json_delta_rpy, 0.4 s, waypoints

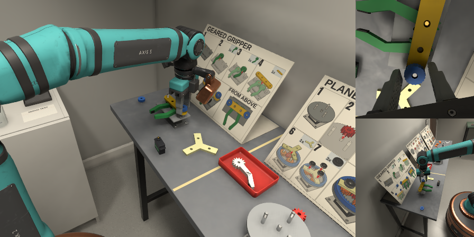R 608 77 86, 0 0 -100, 96 29 0, 40. Camera 123 -422 568, 54 58 -61, 75 -66 3

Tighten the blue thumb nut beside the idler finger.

{"arm": {"position": {"x": 0.0, "y": 0.1, "z": -0.2}, "rotation": {"roll": 0.0, "pitch": 0.1, "yaw": 57.6}}}
